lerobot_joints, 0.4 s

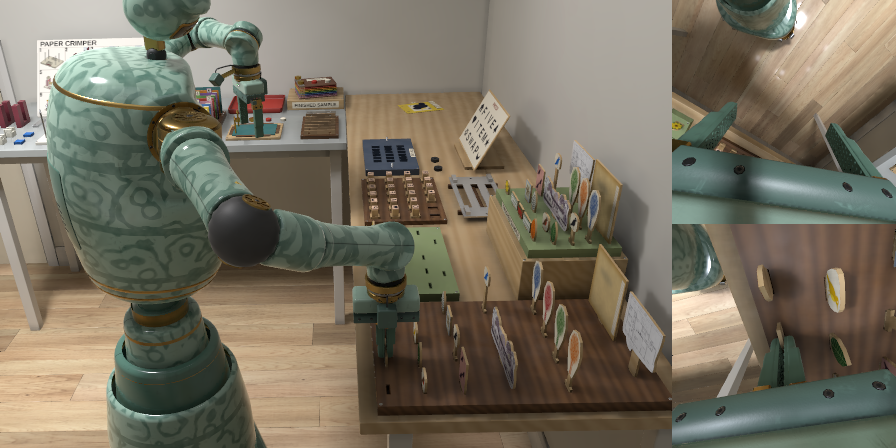R joints 93 96 -112 116 -124 77 -65, 318 -485 21, 0 -1 -100, 91 -42 1, 3. L joints 112 61 -89 141 -113 113 -137, 319 222 220, 0 0 -100, 0 100 0, 110. Torso joints 306. Base. Camera -122 -1271 748, 36 81 -47, 91 -42 -2
{"right_j1.pos": 92.9, "right_j2.pos": 95.9, "right_j3.pos": -111.8, "right_j4.pos": 115.6, "right_j5.pos": -124.2, "right_j6.pos": 77.0, "right_j7.pos": -64.5, "right_grip.pos": 3, "left_j1.pos": 112.3, "left_j2.pos": 61.0, "left_j3.pos": -89.4, "left_j4.pos": 141.2, "left_j5.pos": -113.1, "left_j6.pos": 113.4, "left_j7.pos": -136.8, "left_grip.pos": 100, "t1.pos": 306.1, "forward.pos": 0.0, "left.pos": 0.0, "turn_left.pos": 0.0}

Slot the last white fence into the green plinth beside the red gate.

{"right_j1.pos": 93.3, "right_j2.pos": 96.5, "right_j3.pos": -110.6, "right_j4.pos": 116.2, "right_j5.pos": -124.3, "right_j6.pos": 78.9, "right_j7.pos": -65.5, "right_grip.pos": 0, "left_j1.pos": 112.3, "left_j2.pos": 61.1, "left_j3.pos": -89.3, "left_j4.pos": 141.2, "left_j5.pos": -113.1, "left_j6.pos": 113.4, "left_j7.pos": -136.8, "left_grip.pos": 100, "t1.pos": 306.1, "forward.pos": -0.1, "left.pos": 0.0, "turn_left.pos": 0.0}
